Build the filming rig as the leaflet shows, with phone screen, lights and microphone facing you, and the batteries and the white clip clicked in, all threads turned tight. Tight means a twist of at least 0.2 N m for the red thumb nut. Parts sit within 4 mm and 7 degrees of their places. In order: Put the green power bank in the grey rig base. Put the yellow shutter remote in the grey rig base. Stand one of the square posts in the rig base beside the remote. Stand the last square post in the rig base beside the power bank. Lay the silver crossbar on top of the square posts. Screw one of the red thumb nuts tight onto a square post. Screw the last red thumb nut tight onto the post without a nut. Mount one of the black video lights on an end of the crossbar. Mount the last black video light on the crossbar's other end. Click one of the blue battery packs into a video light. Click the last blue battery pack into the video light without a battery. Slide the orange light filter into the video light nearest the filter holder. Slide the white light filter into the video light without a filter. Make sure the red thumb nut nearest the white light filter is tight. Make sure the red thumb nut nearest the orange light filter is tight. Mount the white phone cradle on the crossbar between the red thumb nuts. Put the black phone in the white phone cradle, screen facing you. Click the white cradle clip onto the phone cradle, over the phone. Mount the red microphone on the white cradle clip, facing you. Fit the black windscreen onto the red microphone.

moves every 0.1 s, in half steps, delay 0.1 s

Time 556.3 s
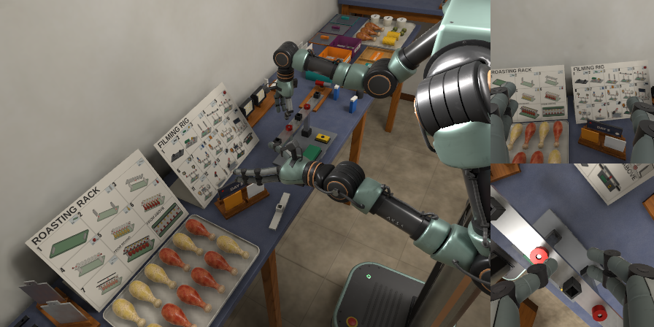C544 R515696528494600500469498595034t500474645i512525647m488525647e586645494 L490651418419518556559511580126t500575645i512426647m488426647e598650340

B560475500
R503498500 B562474500
B563474500
B560475500
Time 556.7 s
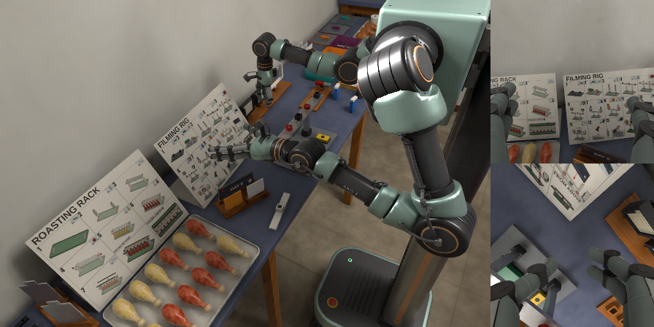C544 R497696552494600500469498595034t500474645i512525647m488525647e568645517 L473651441419518556559511580126t500575645i512426647m488426647e581650363

B557477500
B553478500
B546481500
B538484500
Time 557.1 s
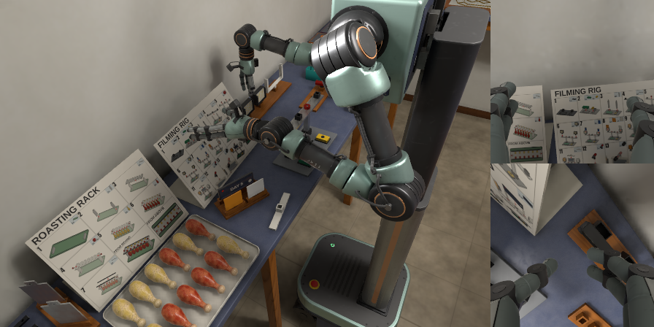C544 R481697573494600500469498595034t500474645i512525647m488525647e554645536 L457651462419518556559511580126t500575645i512426647m488426647e566649383

B529488500
B520491500
B511495500
hold
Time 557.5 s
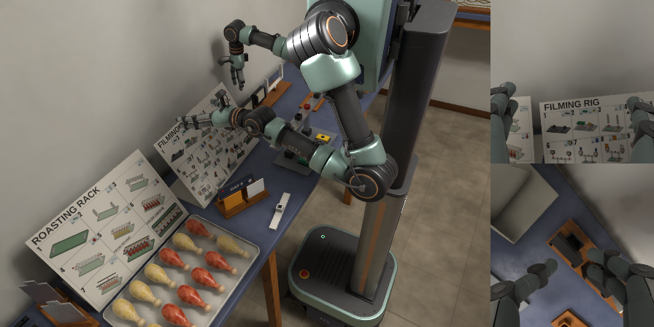C544 R474697583494600500469498595034t500474645i512525647m488525647e548646545 L450651472419518556559511580126t500575645i512426647m488426647e560649391

hold
hold
hold
hold
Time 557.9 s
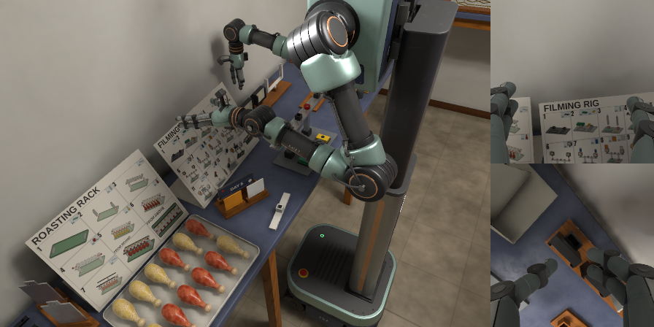C544 R474696582494600500469498595034t500474645i512525647m488525647e547645545 L450650471419518556558511580126t500575645i512426647m488426647e560650391

hold
hold
hold
hold
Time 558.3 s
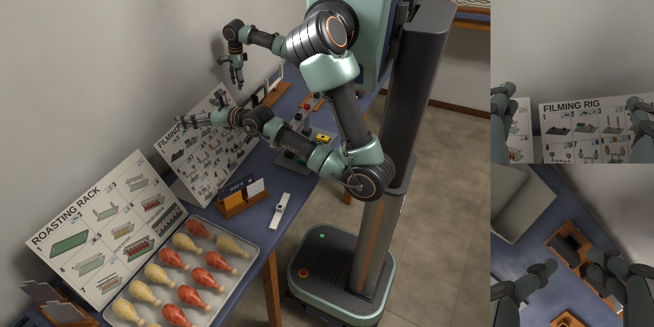C544 R474696583494600500469498595034t500474645i512525647m488525647e547645545 L449651472419518556559511580126t500575645i512426647m488426647e560650391

hold
R504510498501488498500
R510522497501474498500
R513534495501462498500
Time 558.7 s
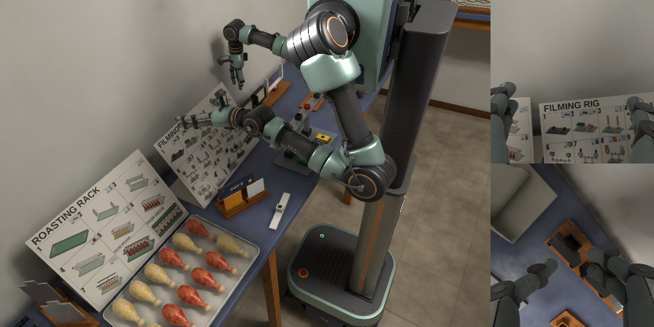C544 R474698582495600500463498593034t500474645i512525647m488525647e548646544 L450651472419518556559511580126t500575645i512426647m488426647e560650391

R517542493501456496500
R517544493501454496500
R517540493502452497500
R513536495502454497500
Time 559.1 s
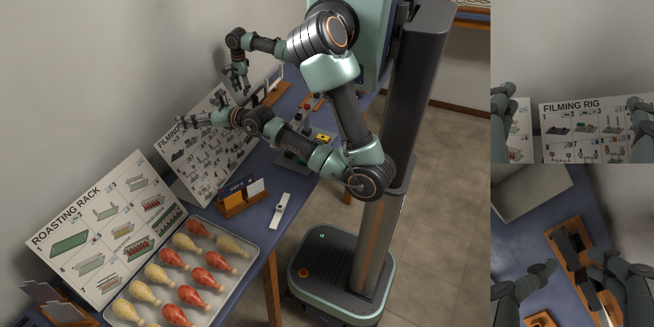C544 R477707581497600500436499576034t500474645i512525647m488525647e549647544 L450651472419518556559511580126t500575645i512426647m488426647e560650391

R511530495502460497500
R507524497501470498500
R507520497500478500500
R503510500500488500500
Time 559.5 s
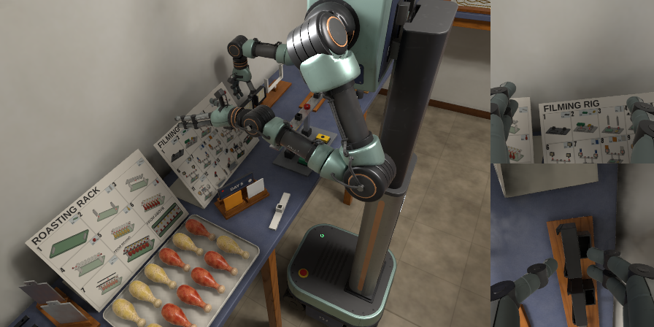C544 R479713581500600500417499556034t500474645i512525647m488525647e550647543 L450651472419518556559511580126t500575645i512426647m488426647e560650391

hold
hold
hold
hold
R503508500
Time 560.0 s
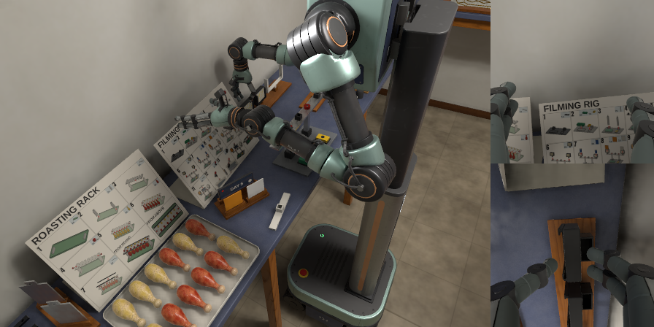C544 R479714581500600500416500554034t500474645i512525647m488525647e550647543 L450651472419518556559511580126t500575645i512426647m488426647e560650391

R503522502
R503530502498500499500
R502530501t500503501i500495500m500496500
R500524500t500511501i500489500m500489500
